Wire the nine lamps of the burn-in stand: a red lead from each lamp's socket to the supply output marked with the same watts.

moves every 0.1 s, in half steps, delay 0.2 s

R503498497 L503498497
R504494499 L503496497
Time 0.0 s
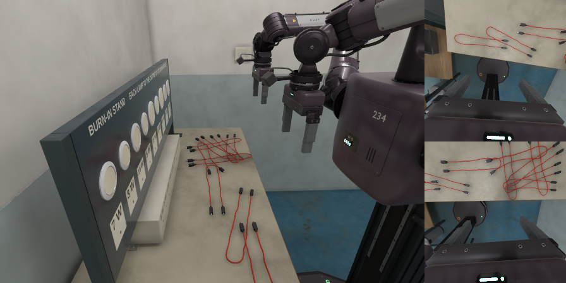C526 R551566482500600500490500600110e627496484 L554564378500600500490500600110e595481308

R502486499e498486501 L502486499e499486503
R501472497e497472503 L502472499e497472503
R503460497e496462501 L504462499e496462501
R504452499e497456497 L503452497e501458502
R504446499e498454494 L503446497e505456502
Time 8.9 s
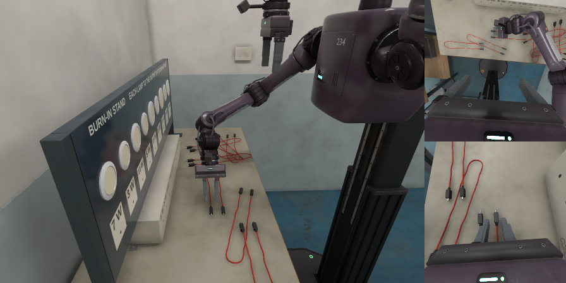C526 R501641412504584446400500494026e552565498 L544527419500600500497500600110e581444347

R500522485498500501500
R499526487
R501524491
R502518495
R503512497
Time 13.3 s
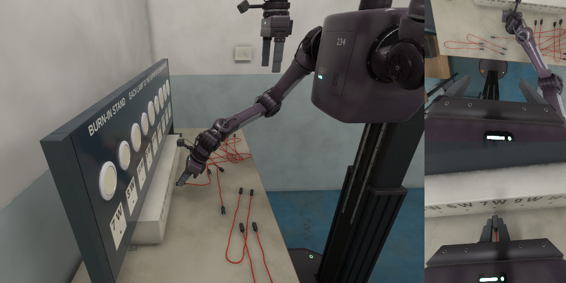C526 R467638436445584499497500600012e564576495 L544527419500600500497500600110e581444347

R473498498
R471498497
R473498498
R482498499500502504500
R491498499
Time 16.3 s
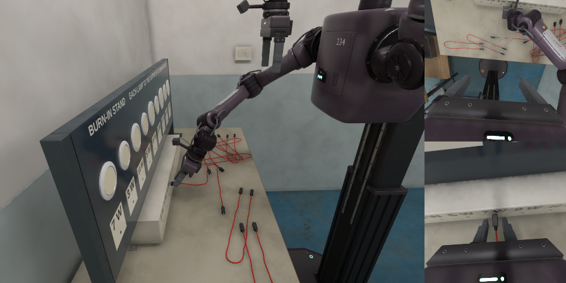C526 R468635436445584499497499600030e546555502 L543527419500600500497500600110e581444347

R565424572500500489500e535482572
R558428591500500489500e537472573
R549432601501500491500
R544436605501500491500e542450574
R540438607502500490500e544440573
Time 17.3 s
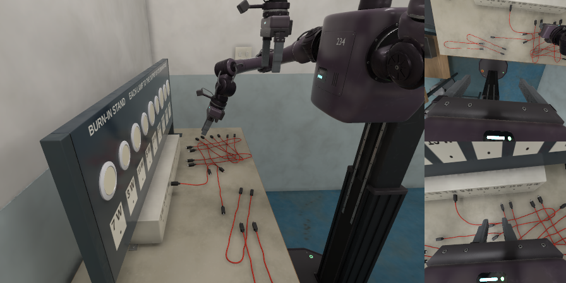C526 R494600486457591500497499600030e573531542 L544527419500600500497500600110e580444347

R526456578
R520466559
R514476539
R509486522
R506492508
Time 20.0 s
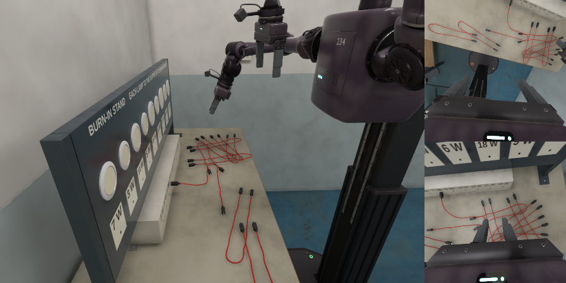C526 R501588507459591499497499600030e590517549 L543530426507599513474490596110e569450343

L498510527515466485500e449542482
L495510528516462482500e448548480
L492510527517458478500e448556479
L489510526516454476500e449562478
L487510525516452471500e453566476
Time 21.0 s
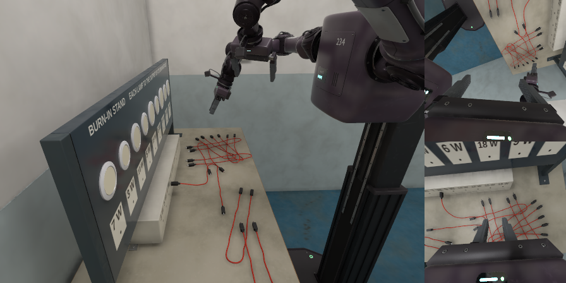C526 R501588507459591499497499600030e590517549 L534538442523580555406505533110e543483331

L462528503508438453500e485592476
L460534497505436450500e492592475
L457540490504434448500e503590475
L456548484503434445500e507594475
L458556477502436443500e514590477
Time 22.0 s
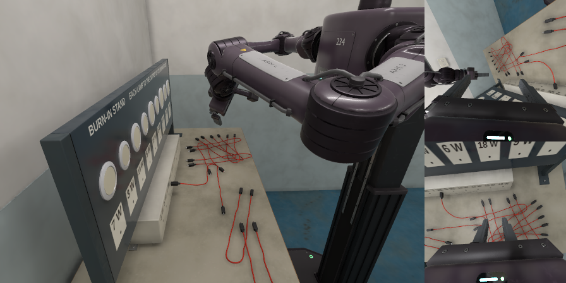C526 R501588507459591499497499600030e591517549 L512565434508560579474578443110e548532316

L488594444492440445500e545558483
L497594441492442445500e549552482
L502594436491444447500e549546484
L508594436491446452500e548540486
L516592435490450454500e548534486
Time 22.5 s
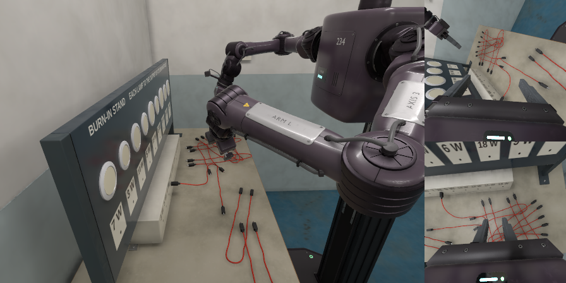C526 R501588507459591499497499600030e591517549 L508591418498565576549567444110e561547311

L523586436490452456500e545528488
L526580437489454459500e543524489
L529576440488458462500e539520490
L532568443488462466500e536516492
L533562445489466470500e534512492
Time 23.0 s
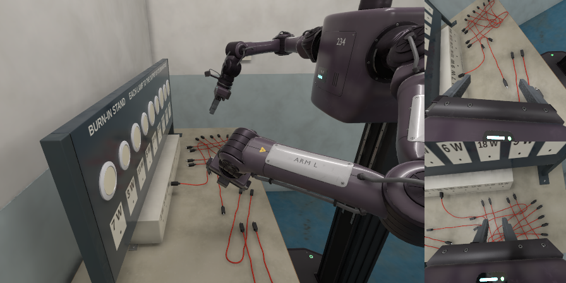C526 R501588507459591499497499600030e591517549 L515617400494575566592530475110e575555307

L534554451489470474500e530510494
L532548456491474478500e526508495
L529540462491476480500e522506495
L525532468493480483500e516504497
L520524474495486487500e513504499
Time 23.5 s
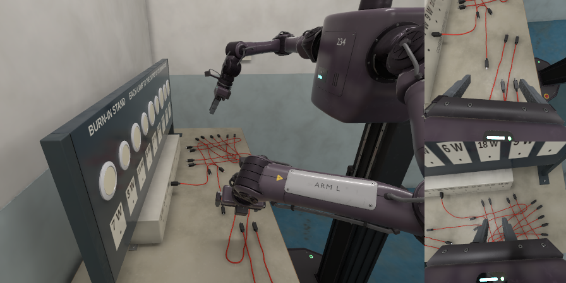C526 R501588507459591499497499600030e591517549 L522630388495581558600507498110e584557304

L516518480494490492500
L512512488496492495500
L507504495
hold
hold
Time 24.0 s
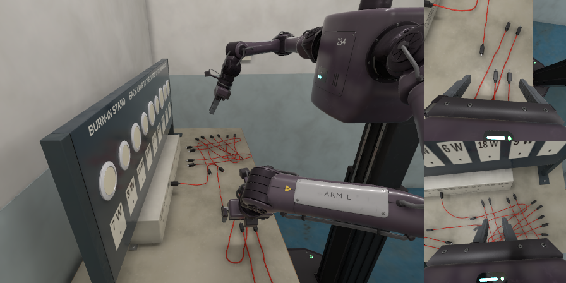C526 R501588507459591499497499600030e590517549 L526634384496584554600500507110e586557303

hold
hold
L504498498
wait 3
L504518505500498500460
L505534511502496499460
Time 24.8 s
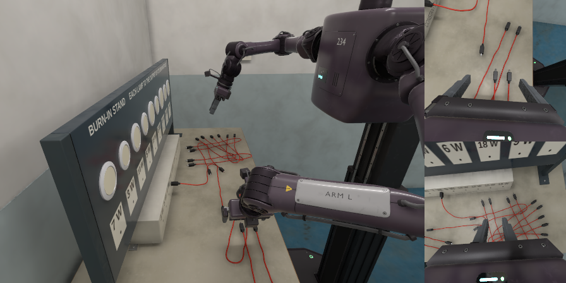C526 R501588507459591499497499600030e590517549 L526634384496584554600500507110e587557303

L505530511502498499460
L503516507500498500500
L503506501498498501460
L502502499500500500460
L501500497500500500460
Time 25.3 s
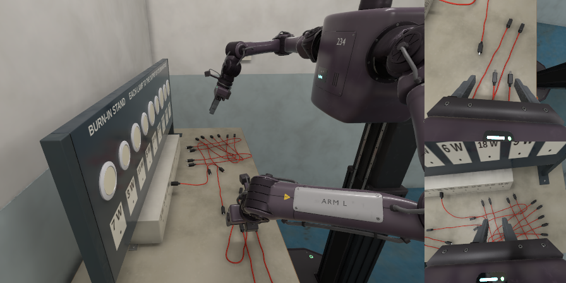C526 R501588507459591499497499600030e590517549 L526640386495584554600500509073e587560306

L502498499500500500467
L502498499
hold
hold
L502506504501500502500
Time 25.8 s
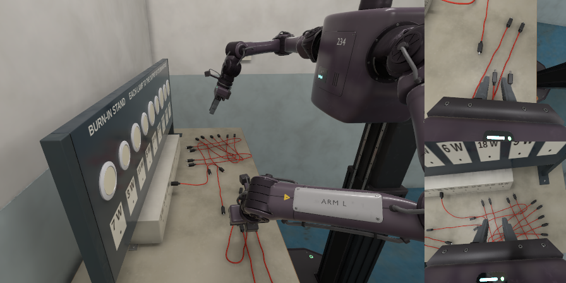C526 R501588507459591499497499600030e590517549 L526640386496584554600499509026e587560306

L499516509
L501524513
L501528513
L501526508
L501520502
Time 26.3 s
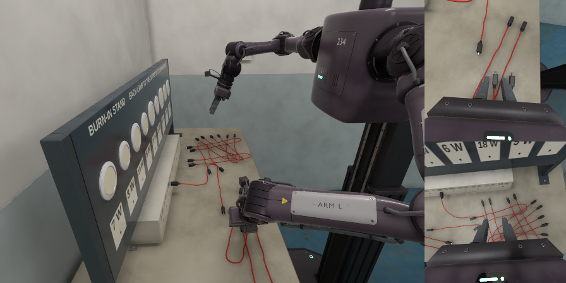C526 R501588507459591499497499600030e590517549 L526646389495584555600500509026e586563308

L502512499
L503506501
hold
L502502499
hold
hold
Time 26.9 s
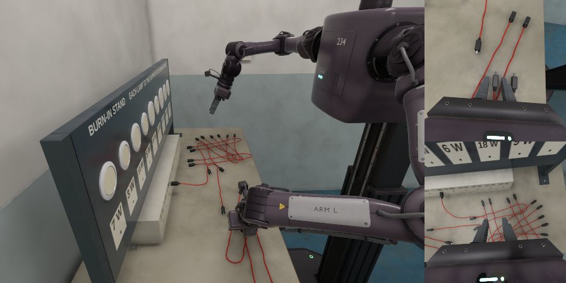C526 R501588507459591499497499600030e590517549 L526649389495584555600500509026e586564310

L502502499500500500474
hold
hold
hold
hold
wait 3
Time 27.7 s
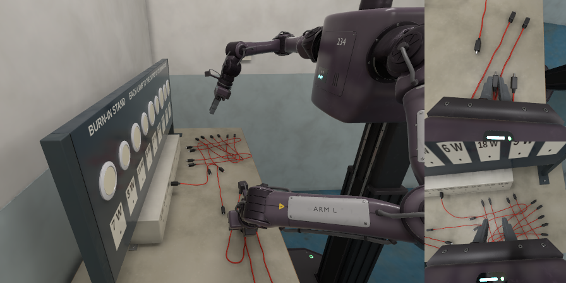C526 R501588507459591499497499600030e590517549 L526648389495583555600500509012e586564310

L501500497498498501500
L501486497499496503500
L497470497501492502500
L484458498502474499500
L471454497502456499500
L451462497500442500500
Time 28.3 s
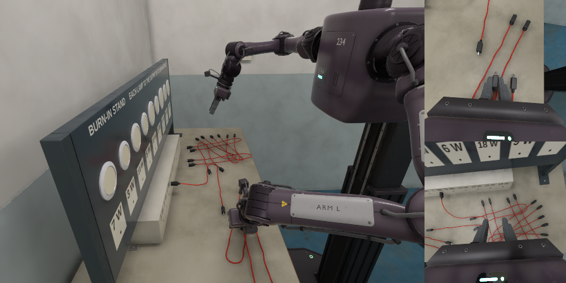C526 R501588507459591499497499600030e590517549 L525644389491584554599501515012e588562307

L436474497500434500500
L427484496500432500500
L420490495500432500500
L417496494500430500500
L416500496499430503500
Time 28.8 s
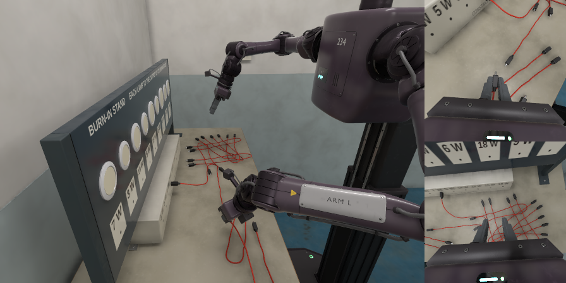C526 R501588507459591499497499600030e590517549 L506637388461584539570499572012e590567311

L413502495499432503500
L413502495500434500500
L422502496500440500500
L436504497498452501500
L454502498498470501500
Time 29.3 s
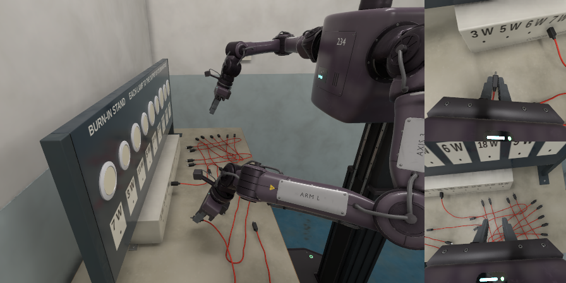C526 R501588507459591499497499600030e590517549 L484637387447584511519499598012e582577328

L471500499500484500500
L484498498501492502500
L492498497
hold
hold
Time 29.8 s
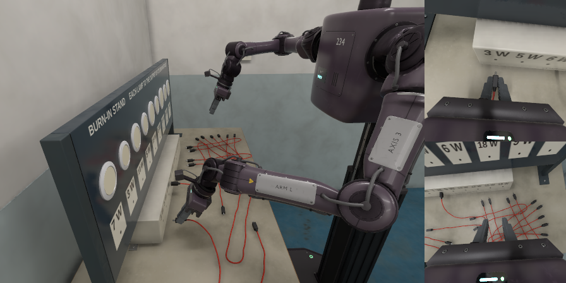C526 R501588507459591499497499600030e591517549 L474638387445584499497499600012e577578335

hold
L488496496498500501500
L476494495499500503500
L474494496
L477496497
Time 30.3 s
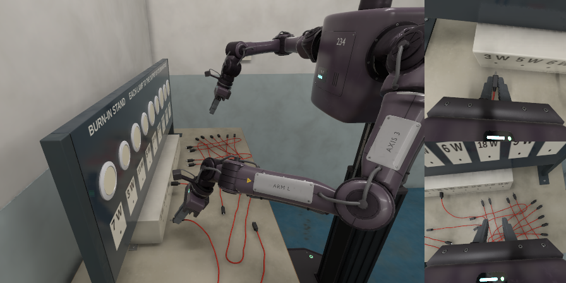C526 R501588507459591499497499600030e591517549 L471638387444583498497500600012e575577336

L477498497
L477498497
L476496499
L473498498
L475498497
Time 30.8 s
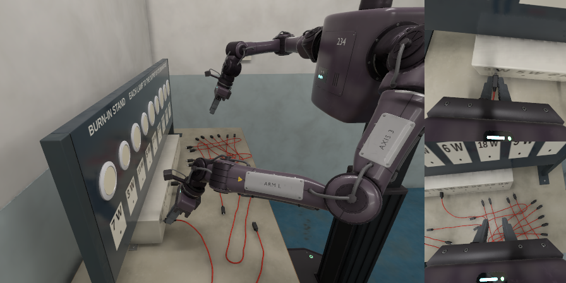C526 R502588507459591499497499600030e590517549 L466638386445584498497501600012e571576339

L484496498
L493496499e494494492
L502496499
L504496498
hold
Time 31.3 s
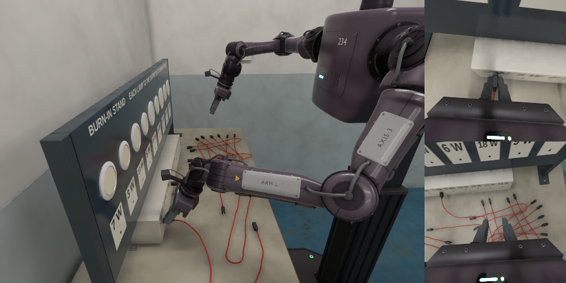C526 R500589507459591499497499600030e590517549 L465638386445583498497500600012e570576338

R506496500500500500500
hold
L503496501501502502514
hold
hold
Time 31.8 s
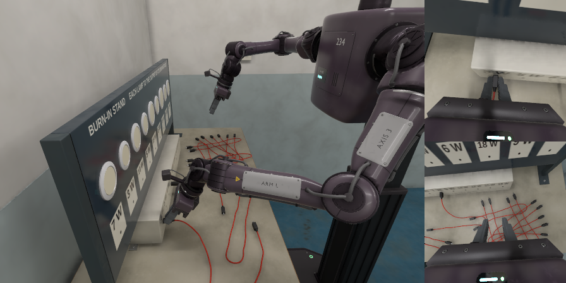C526 R501588507459591499497500600030e591517549 L465638386444583498497500600012e570576338

hold
hold
hold
L505498496
L515490494499502498500
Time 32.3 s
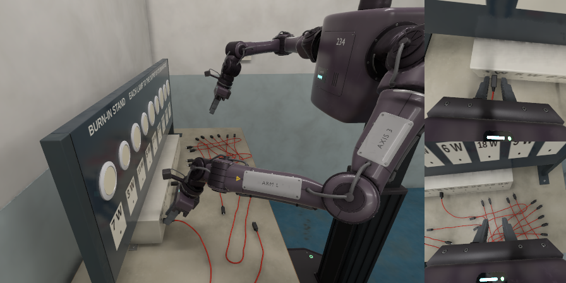C526 R501588508459591499497500600030e591517549 L465637387444583499498500600026e570576338

L531478496499510498500
L566468498499530498500
L600464499499552498500
L618472498500564500500e569486428
L623484498502570499500e561472422
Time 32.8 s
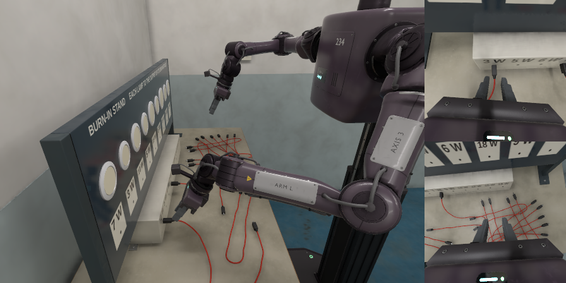C526 R501588507459591499497500600030e591517549 L479631386446584510520501598026e581577329

L624496500501572497500e552462426
L624504500499572498500
L622510501501572497500
L619514500501572497500
L613520500499572498500
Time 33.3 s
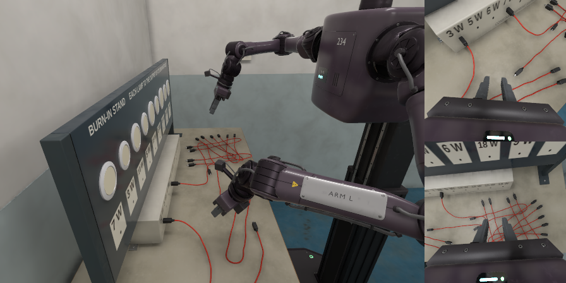C526 R501588507459591499497500600030e590517549 L515630386468584544581500559026e595566309

L602526500502570499500
L578530500502560499500
L553530497499546498500
L530526498499530498500
L513520499500516500500
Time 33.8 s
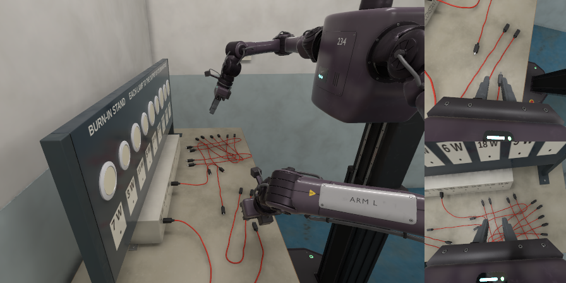C526 R501588507459591499497499600030e590517549 L536637387494584554599500511026e596560304

L506512500
R504498498 L504506498500502500500
L502504499
hold
hold
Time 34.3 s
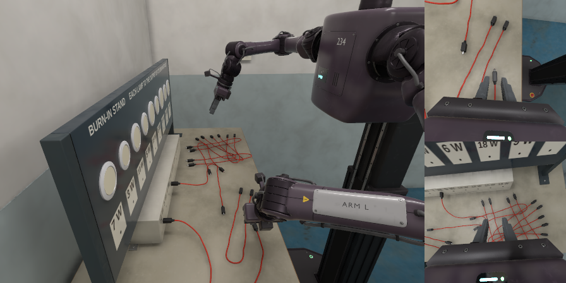C526 R501588507459591499497500600030e590517549 L537640387498584554600500504026e595561305

hold
L502506504500496500500
L501516508500492500500
L501524513502488499500
L501528513503488501500
L501528508501492502500
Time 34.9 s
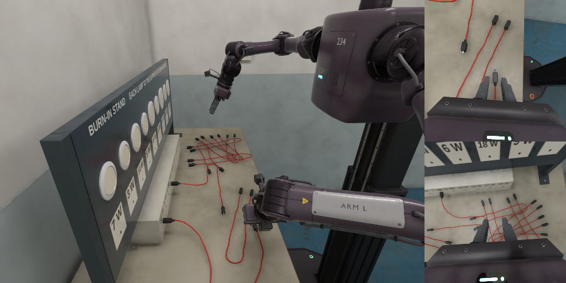C526 R501588507459591499497500600030e590517549 L537643388496584554600499508026e596563306

L502522504
L503512501
L502506499
L502502499
hold
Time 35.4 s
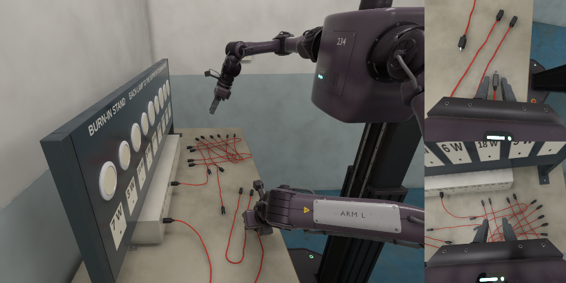C526 R501588507459591499497500600030e590517549 L537649390493584554599500513026e597565308

hold
L502498499500500500474
hold
hold
hold
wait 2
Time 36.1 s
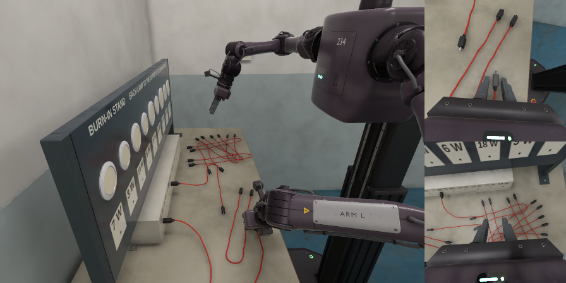C526 R501588507459591499497500600030e590517549 L537649390493584554599500513015e597566308

hold
hold
L499490498500498500500
L497472497
L479450491500486500500
L450430484500466500500
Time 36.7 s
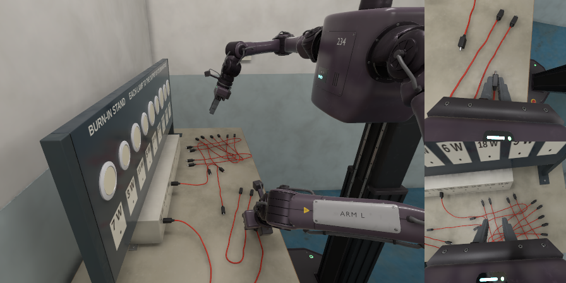C526 R501588507459591499497500600030e590517549 L537647390493584554599500514012e597565307

L422422479500450500500
L402426474500440500500
L391432472500432500500
L386438472501430502500
L385444470500430500500
